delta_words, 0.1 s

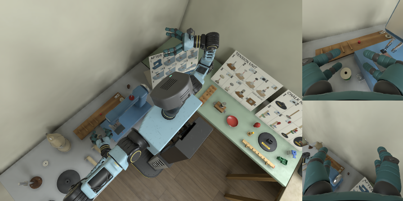R 166 715 628, -95 28 12, 9 -10 99, 112, tips 19 -66 131, 19 66 131, -19 66 131, -19 -66 131. L -200 1195 264, -35 44 83, 92 0 39, 45, tips 19 29 113, 19 -33 118, -19 -33 118, -19 33 118. Base. Camera 1290, 11 92 38, 99 -12 0

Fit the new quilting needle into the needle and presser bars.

R right 0 L left 37 up 1 away 35 tipnear 5 cw 11 tipright 1 close 15t500491496i500509491m500509491r500491491 B500500500
